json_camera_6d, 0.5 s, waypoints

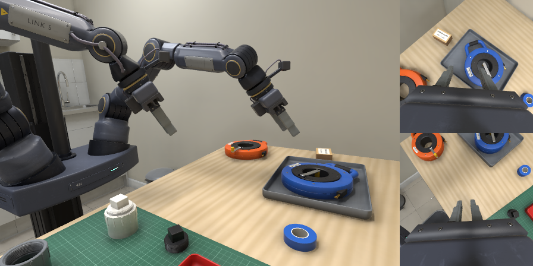R -75 -11 558, 52 77 36, 36 19 -91, 19. L 243 -13 626, 62 77 16, 0 21 -98, 62. Camera 277, -6 -97 -22
{"right": {"position": [-0.075, -0.011, 0.558], "rotation": [0.773, -0.607, 0.183, 0.362, 0.186, -0.913], "gripper": 0.019}, "left": {"position": [0.243, -0.013, 0.626], "rotation": [0.787, -0.604, -0.123, 0.004, 0.205, -0.979], "gripper": 0.062}}

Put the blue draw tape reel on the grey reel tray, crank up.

{"right": {"position": [-0.074, -0.011, 0.558], "rotation": [0.773, -0.607, 0.183, 0.361, 0.185, -0.914], "gripper": 0.019}, "left": {"position": [0.219, -0.036, 0.635], "rotation": [0.789, -0.602, -0.122, 0.006, 0.207, -0.978], "gripper": 0.062}}
